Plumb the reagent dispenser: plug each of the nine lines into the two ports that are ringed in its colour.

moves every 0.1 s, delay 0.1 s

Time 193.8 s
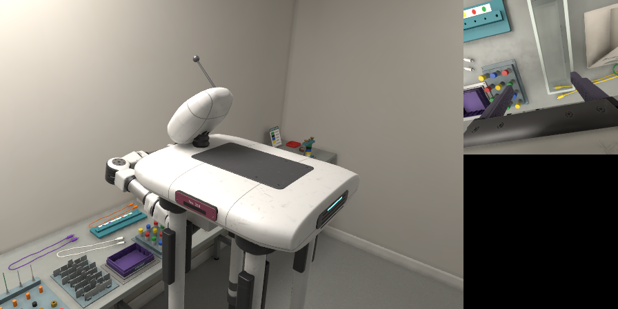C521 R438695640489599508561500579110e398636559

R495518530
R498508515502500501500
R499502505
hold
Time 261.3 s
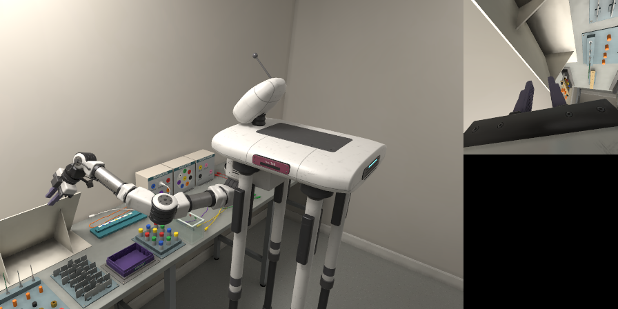C521 R333662546436577506545544422029e449650509

R560501538498541487500
R561500539496542488500
R561500539495542488500
R560501539494541489500
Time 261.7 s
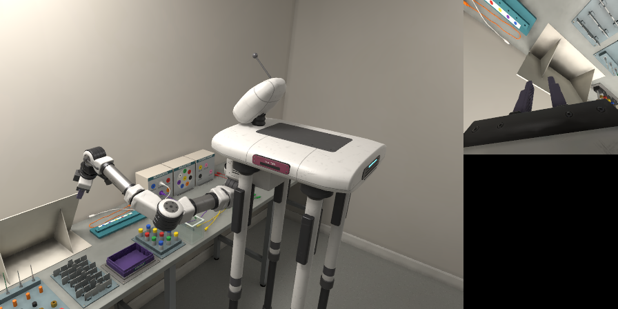C521 R357662563461586533501536407029e451651507

R560500539492541490500e491498511
R560500538491541491500e490489513
R560500538490541492500e493475512
R561500537489540493500e497459512
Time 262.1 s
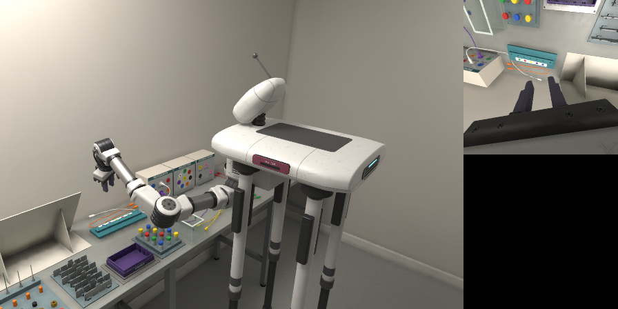C521 R381662580494593535453528416029e448646511

R561500537488540495500e497454516
R560500538488539497500e495457522
R559503538488539498500e490471527
R557509536488539499500
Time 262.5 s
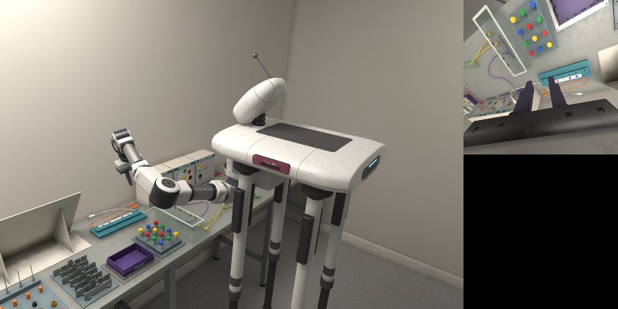C521 R405662596514598515416520449029e446629519

R553520533488539501500
R549531530489538503500
R545541527490538505500
R542547526491538506500e485497538
